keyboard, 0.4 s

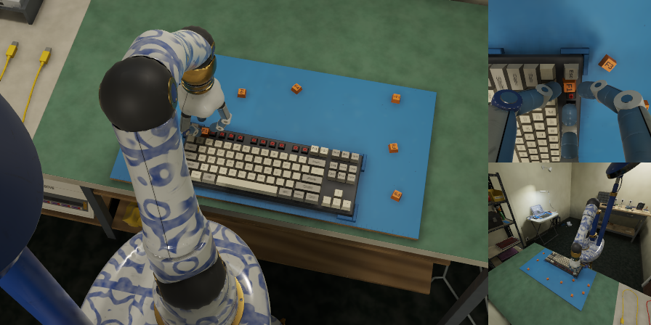R -114 1209 714, 0 100 -1, 68 1 73, 22, tips 0 -19 147, 16 9 147, -16 9 147. Base. Camera 2132, -3 89 46, 100 3 0

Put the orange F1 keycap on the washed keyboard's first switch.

> d7 f3 w2 z2
